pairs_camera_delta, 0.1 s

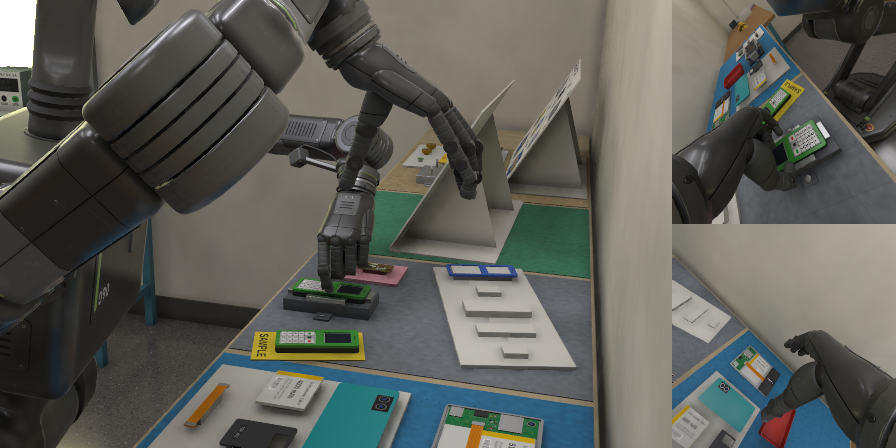R 70 -43 823, -2 95 30, 100 4 -6, 96, tips 15 -12 123, 21 106 124, 4 106 125, -13 107 122, -28 104 102. L -2 89 1239, -2 96 29, 27 -28 92, 28, tips 14 -17 113, 15 -78 115, 6 -43 73, -10 -40 65, -21 -39 58. Base. Camera 500, 2 -95 -30

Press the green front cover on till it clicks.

R: position x=+0 y=+0 z=+0 rotation rx=+0.1 ry=+0.0 rz=-0.1 | L: position x=-3 y=-39 z=-12 rotation rx=+0.1 ry=+0.0 rz=+0.0 grip=+15 thumb thumb_x=+0 thumb_y=+11 thumb_z=+2 index index_x=+0 index_y=-8 index_z=+2 middle middle_x=+0 middle_y=+0 middle_z=+1 ring ring_x=+0 ring_y=+0 ring_z=+2 little little_x=+0 little_y=+0 little_z=+2 | base forward=+0 left=+0 turn_left=+0.0
